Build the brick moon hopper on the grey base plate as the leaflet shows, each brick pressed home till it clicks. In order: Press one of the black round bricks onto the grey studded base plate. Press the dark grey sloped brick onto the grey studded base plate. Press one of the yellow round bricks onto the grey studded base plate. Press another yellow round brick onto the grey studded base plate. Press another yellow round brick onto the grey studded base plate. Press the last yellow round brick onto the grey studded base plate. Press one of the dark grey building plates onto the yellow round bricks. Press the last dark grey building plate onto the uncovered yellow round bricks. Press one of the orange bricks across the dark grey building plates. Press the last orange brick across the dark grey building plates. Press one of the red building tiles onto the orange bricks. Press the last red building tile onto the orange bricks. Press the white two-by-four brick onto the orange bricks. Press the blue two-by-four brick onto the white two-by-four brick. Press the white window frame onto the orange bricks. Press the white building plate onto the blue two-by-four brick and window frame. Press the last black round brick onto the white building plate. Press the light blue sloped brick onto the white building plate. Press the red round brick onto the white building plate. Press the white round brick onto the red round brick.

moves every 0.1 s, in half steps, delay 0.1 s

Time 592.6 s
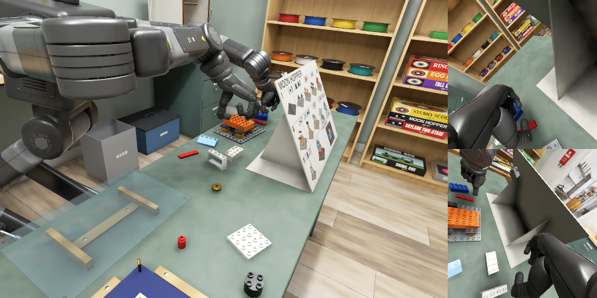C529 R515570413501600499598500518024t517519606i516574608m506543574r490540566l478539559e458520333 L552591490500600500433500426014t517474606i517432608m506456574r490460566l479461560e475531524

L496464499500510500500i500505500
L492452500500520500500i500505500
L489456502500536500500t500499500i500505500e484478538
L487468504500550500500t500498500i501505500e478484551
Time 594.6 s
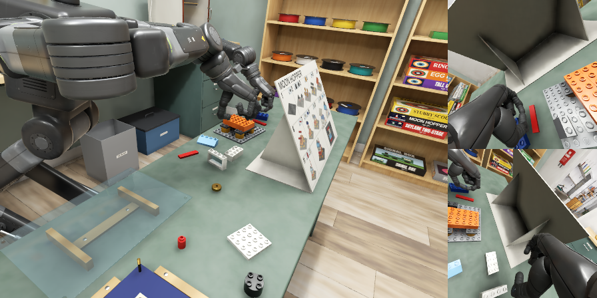C529 R515570413501600499598500518024t517519606i516574608m506543574r490540566l478539559e458520333 L544593494500600500411500545000t518460606i520449608m507456569r490460562l479460556e459533551

L496500497
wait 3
Lt500498499
hold
hold
L496514497i500502499
L496528497
L496542497
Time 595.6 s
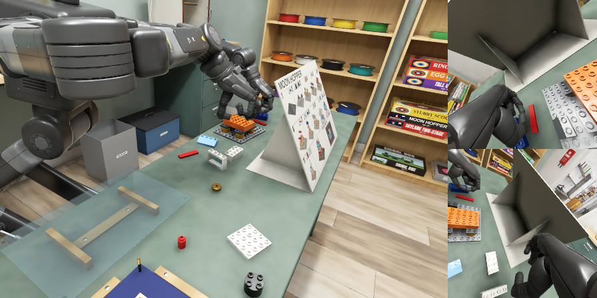C529 R515570413501600499598499518024t517519606i516574608m506543574r490540566l478539559e458520333 L544595494500600500411500545000t517460606i520449608m507456569r490459561l478459555e459534551

L496542497e506518489
L495538497
L496528497t500499499i500501499
L495524497
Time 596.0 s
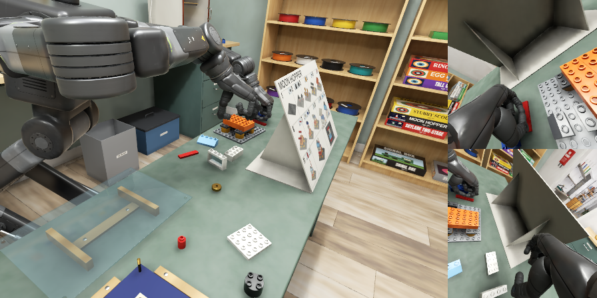C529 R515570413501600499598499518024t517519606i516574608m506543574r490540566l478539559e457520333 L544602494500600500411500545000t517460606i519449608m507456569r490459561l478459555e460536550

L496518497
L501512494
L510512492t501497499i501502500
L523510484t501496499i501502500m500500498r500499498l501500499
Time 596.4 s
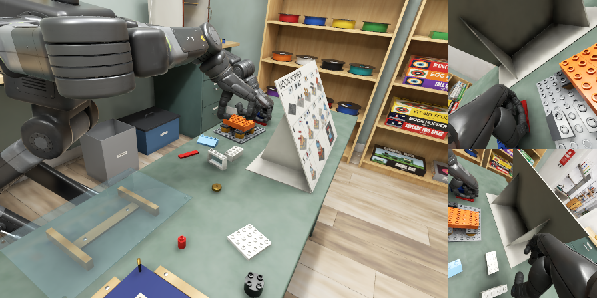C529 R515570413501600499598499518024t517519606i516574608m506543574r490540566l478539559e457520333 L545604494500600499411501545000t517461606i520450606m507456569r490459561l478459555e460538549

L534510480m500500497l500500498
L531510480r500499498
L517510485t500495499m500499498r500499498l500499498
L505510493i499502499
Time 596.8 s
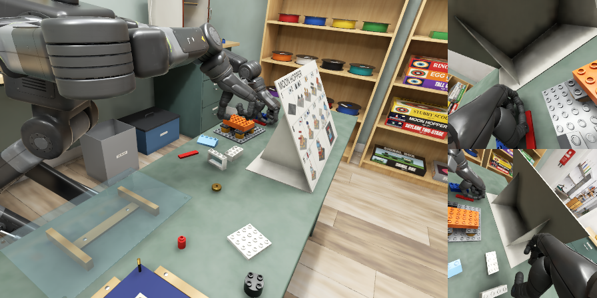C529 R515570413501600499598500518024t517519606i516574608m506543574r490540566l478539559e458520333 L552604491500600499411500545000t518461605i521450607m507456566r490458559l478459553e464539544

L499508496
L496498497t501496499
L495484497
L495468497t501500500i500498500m500500502r500501501l501501501
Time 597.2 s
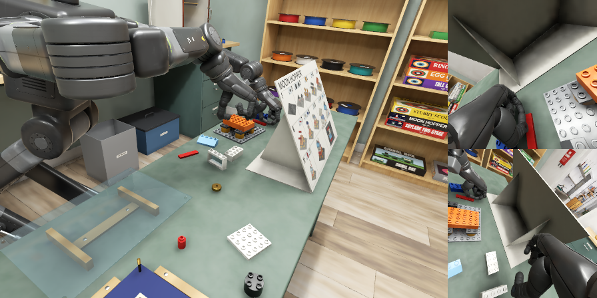C529 R515570413501600499598500518024t517519606i516574608m506543574r490540566l478539559e458520333 L553604490500600500411500545000t517460606i519450607m507455565r490457558l478458552e465539542

L494458499t500507501i498490501m500502504r500500502l501502503
L495468497t500511501i498484501m500501508r500501505l501502506
Lt500512500i498486500
L496500497t500508500m500500505
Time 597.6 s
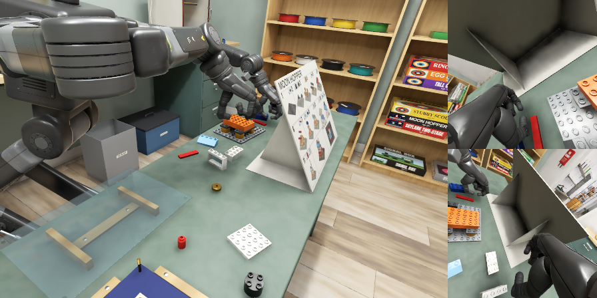C529 R515570413501600499598499518024t517519606i516574608m506543574r490540566l478539559e457520333 L552598490500600500411500545006t517468607i518437608m507457571r490458561l479461557e465536543

Lr500500502l500500502
Lr500500502
L496496497
L496488497r500501501e505496493
L496474497500496500500r500501501
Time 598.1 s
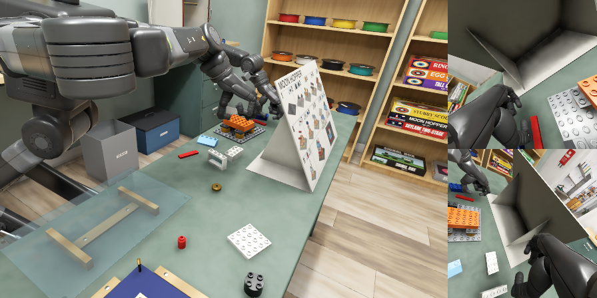C529 R515570413501600499598500518024t517519606i516574608m506543574r490540566l478539559e457520333 L553598490500600500411500545014t517474606i517432607m507457574r490459564l479461559e465536543

L496456497500486500500
L495452497500472500500r500500501
L495460497500456500500r500500501
L494478499502444500500
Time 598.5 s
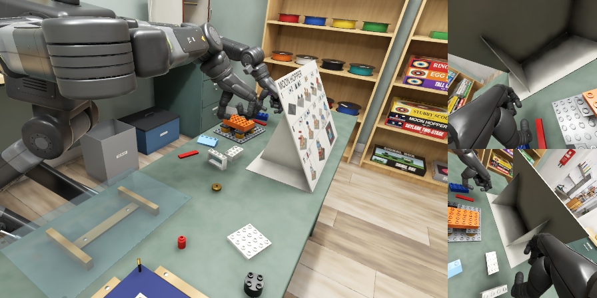C529 R515570413501600499598500518024t517519606i516574608m506543574r490540566l478539559e458520333 L553590490500600499407500536014t517474606i517432607m507457574r490460565l479461559e465532544

L495490497502436500500
L495498497500434500500e521492467
L495502497500432500500
L495500497500432500500
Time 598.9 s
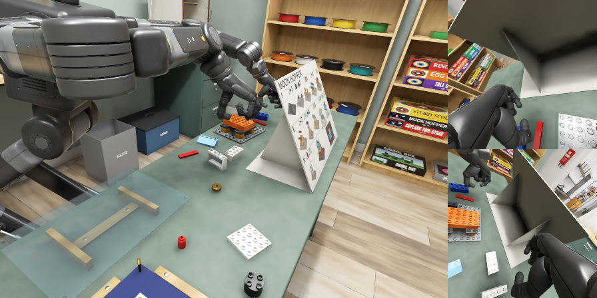C529 R515570413501600499598500518024t517519606i516574608m506543574r490540566l478539559e457520333 L552587490500600500400500495014t517474606i517432607m507457574r490460566l479461559e467528541

L495500497502432500500
L496500497502434500500
L496502497500436500500e528502442
L496502497500446500500
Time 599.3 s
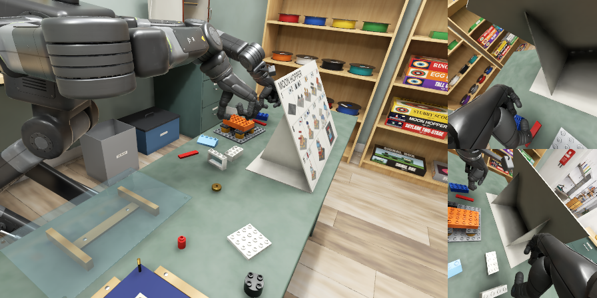C529 R515570413501600499598500518024t517519606i516574608m506543574r490540566l478539559e457520333 L552587490500600500413500450014t517474606i517432607m507457574r490460566l479461559e472528532

L496502499502460500500
L496508497500474500500
L496518499500488500500
L496520499
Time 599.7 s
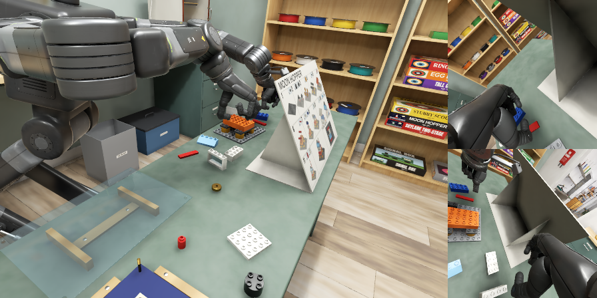C529 R515570413501600499598499518024t517519606i516574608m506543574r490540566l478539559e458520333 L552588490500600500432500426014t517474606i517432607m507457574r490460566l479461559e475528524

L496516499
L496510497
hold
hold
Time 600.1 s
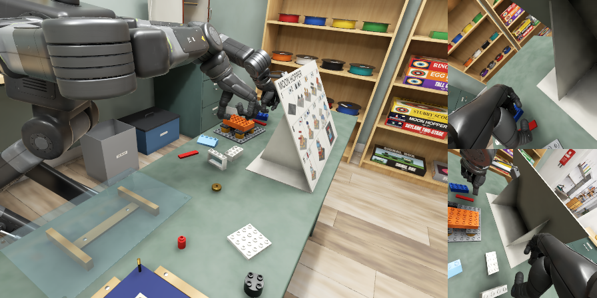C529 R515570413501600499598500518024t517519606i516574608m506543574r490540566l478539559e458520333 L552591490500600500433500425014t517474606i517432607m507457574r490460566l479461559e475530524

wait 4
L496494497t500495500i500505500
L496484499500502500500
L494464499500508500500
L494452501500520500500i500505500
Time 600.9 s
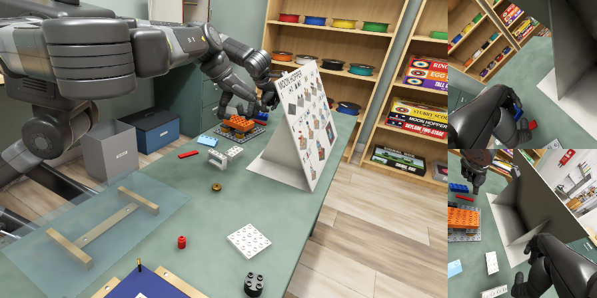C529 R515570413501600499598500518024t517519606i516574608m506543574r490540566l478539559e458520333 L552590490500600500433500426009t517470607i518436608m507457574r490460566l479461559e475529524

L489454502500536500500t500499500
L487468504500552500500t500498500i500505500e478486551
L485486505500560500500t500497500i500505500e472494558
L485496505500566500500t500497500i500505500e468502559
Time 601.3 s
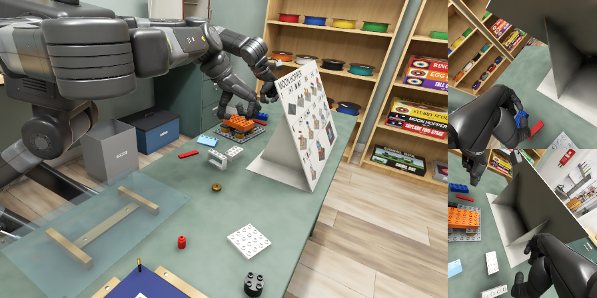C529 R515570413501600499598499518024t517519606i516574608m506543574r490540566l478539559e458520333 L550582491500600500418500443004t517468607i518441608m507457574r490460566l479461559e472525532

L483502505500568500500t500497500i500505500e466510559
L485498505500568498500t500497500i501505500e467510553
L483500505500566500500t500497500
L485500503500566500500t500497500
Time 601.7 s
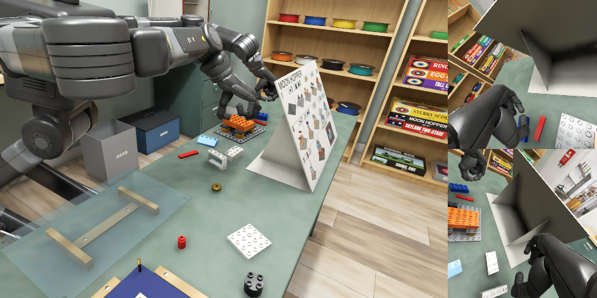C529 R515570413501600499598500518024t517519606i516574608m506543574r490540566l478539559e458520333 L548581492500600500401500486000t517464607i519447608m507457574r490460566l479461559e465525543

L485502503498566500500t500497500
L485504505498562500500t500496500
L487512504500548500500t500495500
L490528500500534500500t500498498i500503498r500500499
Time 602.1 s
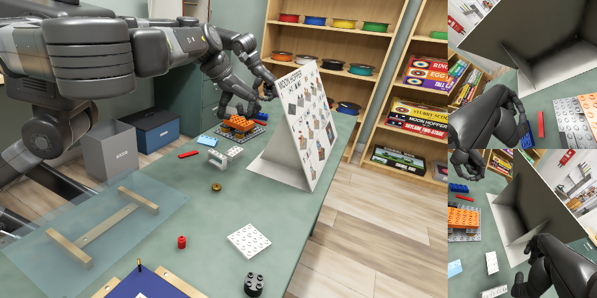C529 R515570413501600499598499518024t517519606i516574608m506543574r490540566l478539559e458520333 L545581493500600500405500530000t517461607i519448608m507457574r490460566l479461559e460527550

L492548498500518500500t500498498m500500498r500500497l500500498e503524496
L494558499t501498498m500500497
L495550497m500500497r500500497l501500497
L496532497m500500497r500499497l501499498
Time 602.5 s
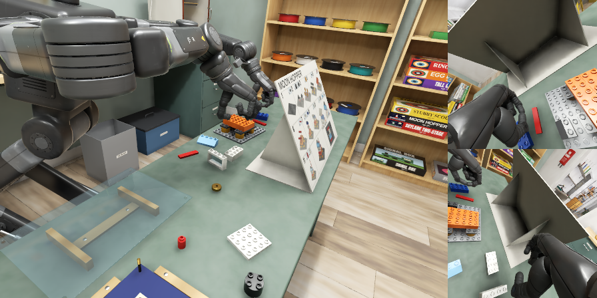C529 R515570413501600499598499518024t517519606i516574608m506543574r490540566l478539559e457520333 L544589494500600500411500545000t517460606i519449608m507457573r490460564l478461558e459530551

L496514497m500500497l500499498
hold
Lm500499498
hold
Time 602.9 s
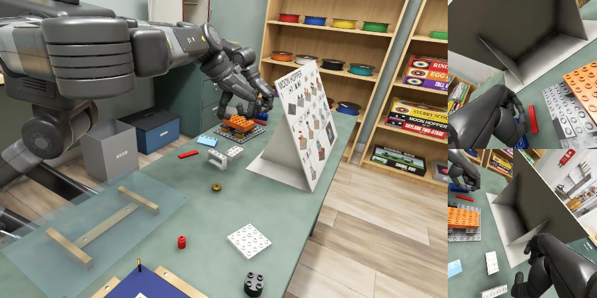C529 R515570413501600499598500518024t517519606i516574608m506543574r490540566l478539559e457520333 L544593494500600500411500545000t518460606i519449608m507457569r490459561l478460555e459532551

hold
Lt500498499
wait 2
L498512500
L498526502t500499499
L498540500i500502499
L496542497
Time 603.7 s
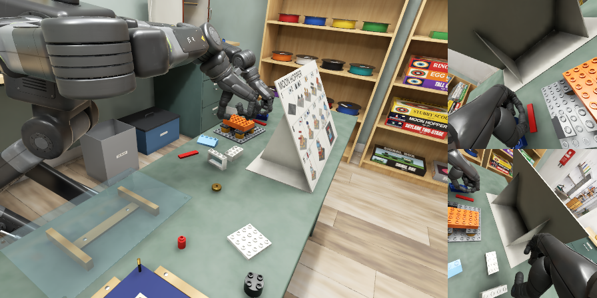C529 R515570413501600499598499518024t517519606i516574608m506543574r490540566l478539559e457520333 L544597494500600500411500545000t517461606i519449608m507456568r490459561l478460555e459534551

L495538497
L496530497
L496522497
L497518495
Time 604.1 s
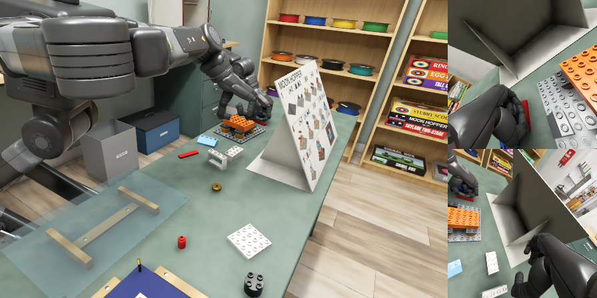C529 R515570413501600499598500518024t517519606i516574608m506543574r490540566l478539559e457520333 L544604494500600500411500545000t517461606i519449608m507456568r490459561l478460555e460537550

L501512494
L508510489t501496498i501502499r500500499l501500499
L523510484m500500498r500499498l500500498
L534510480r500499497l500499498e531508457
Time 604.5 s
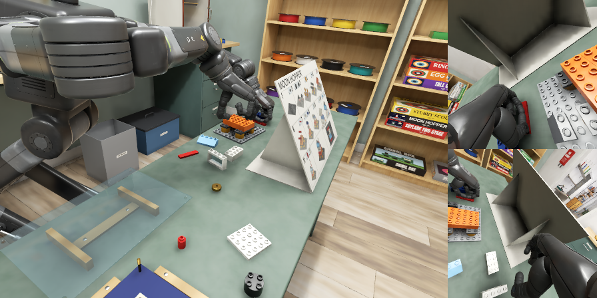C529 R515570413501600499598499518024t517519606i516574608m506543574r490540566l478539559e458520333 L546604493500600499411501545000t517461605i520450606m507456568r490459560l479460555e461538549

L530510481t501495499i500503500m500500498l500499498
L519508485m500500498
hold
L499506496
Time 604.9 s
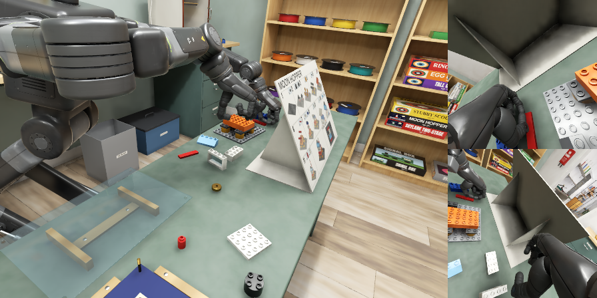C529 R515570413501600499598500518024t517519606i516574608m506543574r490540566l478539559e458520333 L553604490500600499411501545000t517461606i520450607m507456565r490458558l478459552e465538543

L495498497
L496484497t501496499i500502499
L496468497t501500499i500498499m499500502r500500501l501501501
L496456497t500507500i498489500m499500506r500500502l501502503
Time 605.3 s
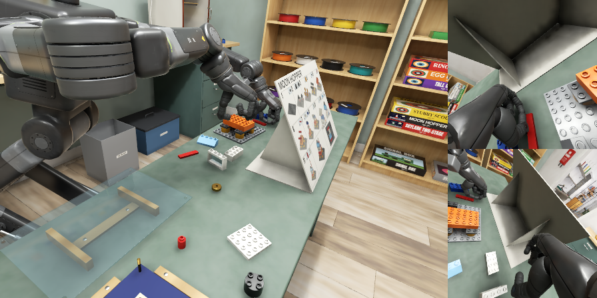C529 R515570413501600499598500518024t517519606i516574608m506543574r490540566l478539559e458520333 L553603490500600500411500545000t517460606i520450608m507456564r490458558l478459552e465538542

L494470499t500512501i498484500m500501506r500502507l500502506
L495486497t500512501i498486501m500500504l500501505
Lm500500502
Lt500503500m500500504r500500502l500500502
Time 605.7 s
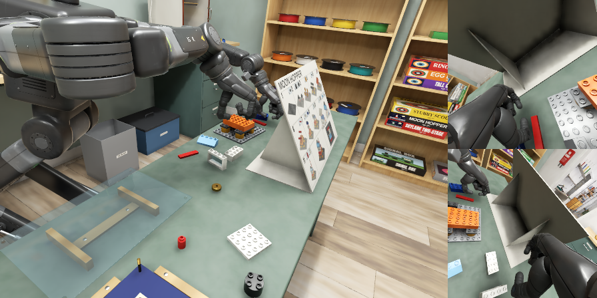C529 R515570413501600499598499518024t517519606i516574608m506543574r490540566l478539559e457520333 L553598490500600500411500545012t518472607i518434608m506456571r490460564l479461558e465535543

hold
L496496499
L496490499
L496476499500494500500
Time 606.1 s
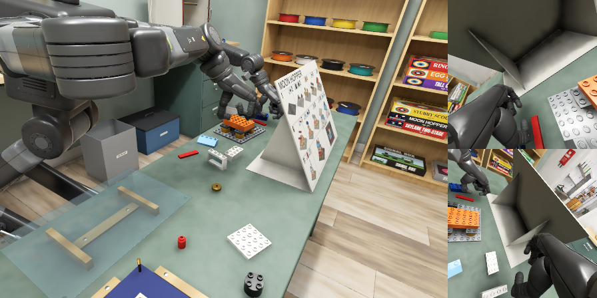C529 R515570413501600499598500518024t517519606i516574608m506543574r490540566l478539559e457520333 L553597490500600500411500545014t518474607i517433608m506457574r490460566l478461560e465535543

L495458497500486500500
L495450497500472500500
L495458495502456500500e508472489
L495478497502444500500e511476484
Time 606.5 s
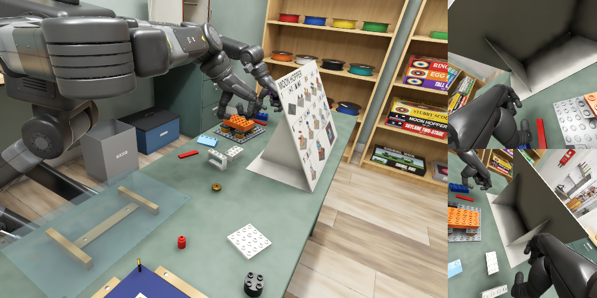C529 R515570413501600499598499518024t517519606i516574608m506543574r490540566l478539559e457520333 L552589491500600499405500533014t518474607i517432608m506457574r490460566l478461560e465532544

L495490495500436500500
L495498497500434500500
L496500497500432500500
L495502497502432500500
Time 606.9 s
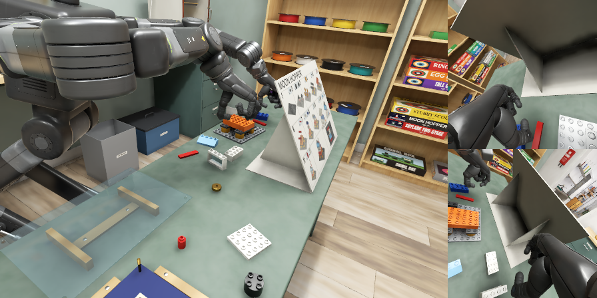C529 R515570413501600499598500518024t517519606i516574608m506543574r490540566l478539559e458520333 L552587490500600500401500489014t518474607i517432608m506457574r490460566l478461560e467527541

L495502497500432500500e526500450
L495500497500434500500
L496498499500436500500
L496502497502444500500
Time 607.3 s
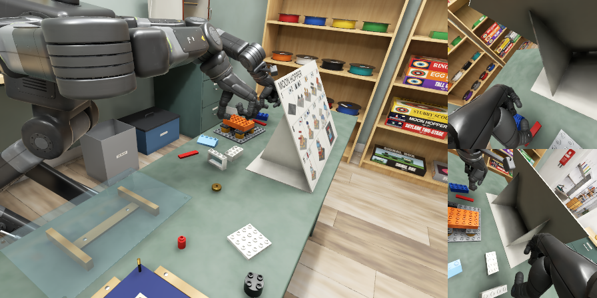C529 R515570413501600499598499518024t517519606i516574608m506543574r490540566l478539559e458520333 L552587490500600500416500446014t518474607i517432608m506457574r490460566l478461560e472526532

L496504497502458500500
L496510497500474500500
L496516499
L496520499
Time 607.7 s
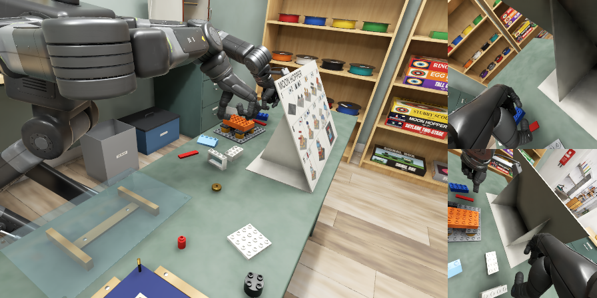C529 R515570413501600499598500518024t517519606i516574608m506543574r490540566l478539559e458520333 L552588490500600500433500426014t518474607i517432608m506457574r490460566l478461560e475528524

L496516499
L496510497
hold
L498502498
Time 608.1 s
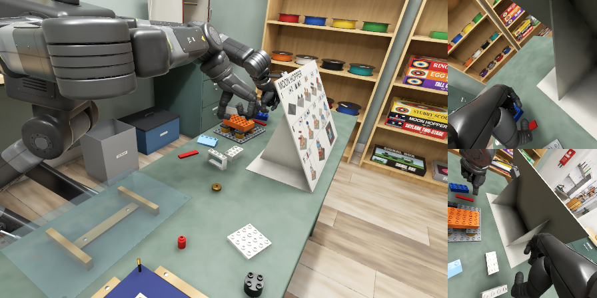C529 R515570413501600499598500518024t517519606i516574608m506543574r490540566l478539559e458520333 L552591490500600500433500426014t518474607i517432608m506457574r490460566l478461560e475529524

hold
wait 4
L496492499t500495500i500505500
L496482499
L494464499500508500500i501505500e499484506
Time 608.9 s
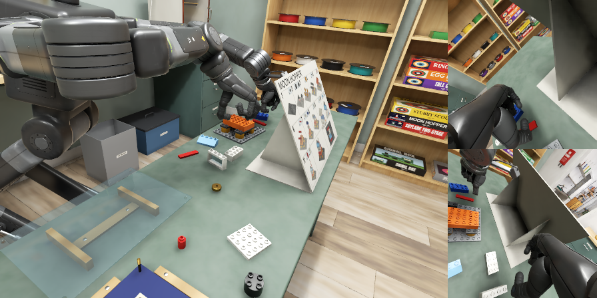C529 R515570413501600499598500518024t517519606i516574608m506543574r490540566l478539559e458520333 L552590490500600500433500426011t518471607i517435608m506457574r490460566l478461560e475529524

L492452498500520500500t500498500i501505500e492474519
L489454502500536500500i501505500
L485470503500552500500t500498500i500505500
L485486505500562500500t500497500i500505500
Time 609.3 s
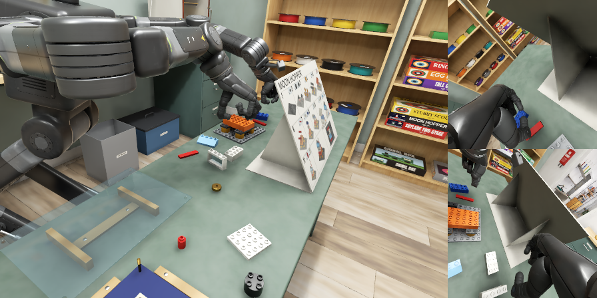C529 R515570413501600499598499518024t517519606i516574608m506543574r490540566l478539559e457520333 L551582491500600500421500439004t518468607i519441608m506457574r490460566l478461560e473524528

L485496505500566500500t500496500i500505500
L485500505500568500500i501505500e466506559
L483502505500568500500t500497499i501505499e467508553
L483498503500566500500t500497499e471510543
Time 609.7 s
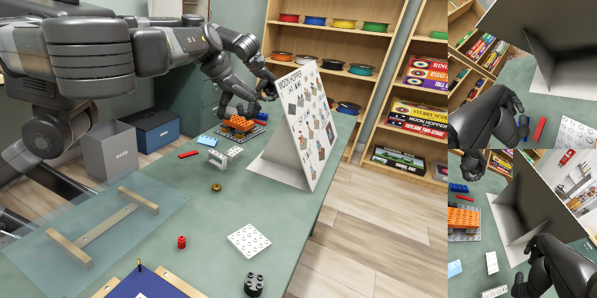C529 R515570413501600499598500518024t517519606i516574608m506543574r490540566l478539559e458520333 L548581492500600500402500481000t518464607i519447608m506457574r490460566l478461560e467524541

L483498503500566500500t500497500e472514537
L483500505500566500500t500496500e478514530
L485504505498562500500t500496500e481516525
L487514502498548500500t500498500
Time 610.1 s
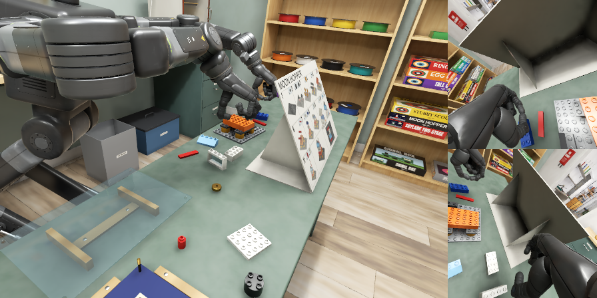C529 R515570413501600499598500518024t517519606i516574608m506543574r490540566l478539559e457520333 L545581493500600500403500526000t518461607i519449608m506457574r490460566l478461560e461525549

L492528500500532498500t500498498i500503498m500500499r500500499l501500499
L492548498502518500500m500500497r500500497l501500498
L494558499l501500497
L495550497500502500500m500500497r500500497
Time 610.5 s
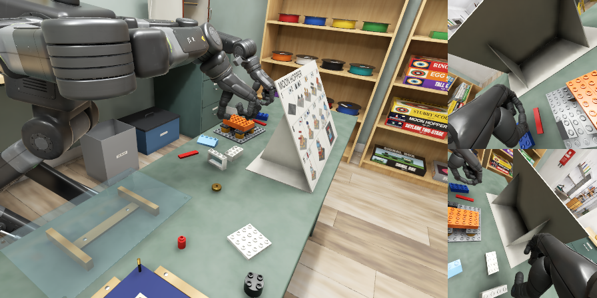C529 R515570413501600499598499518024t517519606i516574608m506543574r490540566l478539559e458520333 L544587494500600500411500545000t517460606i519449607m507456572r490460564l479461558e459528551

L496534497m500500497l500499498
L496514497r499499498
Lm500500498l500499499
hold
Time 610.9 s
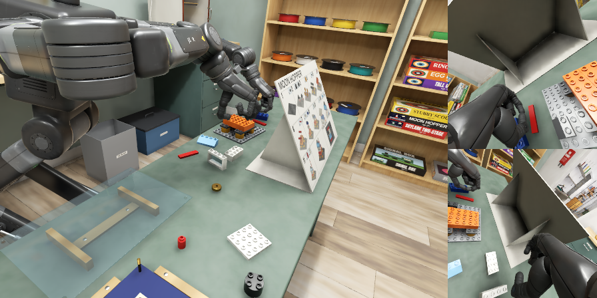C529 R515570413501600499598500518024t517519606i516574608m506543574r490540566l478539559e458520333 L544593494500600500411500545000t517461606i519449607m507456569r490459561l479460556e459532551

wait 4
L496514499i500502499
L498528500
L498540500t500499499
L496542497
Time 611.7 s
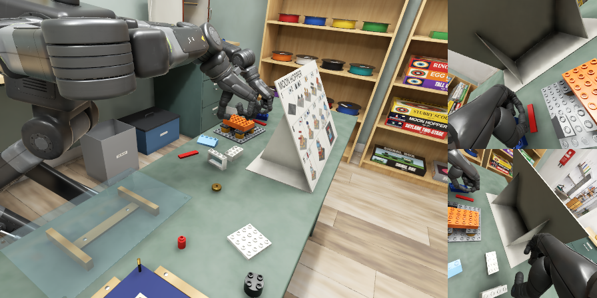C529 R515570413501600499598499518024t517519606i516574608m506543574r490540566l478539559e458520333 L544596494500600500411500545000t517461606i519449607m507456568r490459561l479460555e459533551

L495538497
L496530497e506514489
L496522497
L496516497
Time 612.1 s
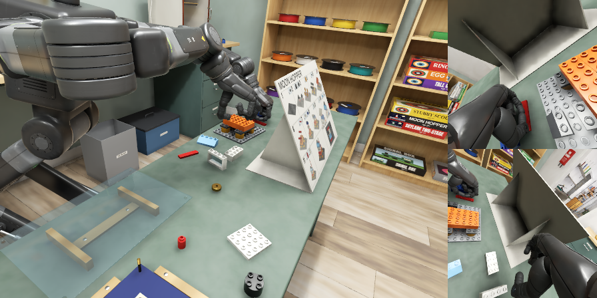C529 R515570413501600499598500518024t517519606i516574608m506543574r490540566l478539559e458520333 L544603494500600500411500545000t517461606i519449607m507456568r490459561l479460555e460536550

L503512496
L511510496t501497499
L525510497t501496499i501502500m500499498r500499498l500500498
L537510497t501495499
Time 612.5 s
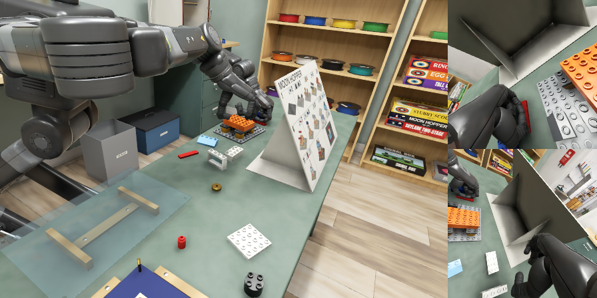C529 R515570413501600499598499518024t517519606i516574608m506543574r490540566l478539559e458520333 L546604494501600500411501545000t517462605i520450606m507456568r490459561l479460555e461537549

L533510496i500502500m500500497r500499498l500499498
L521508496m500500498r500499498
L509498498l500499499
L498498498
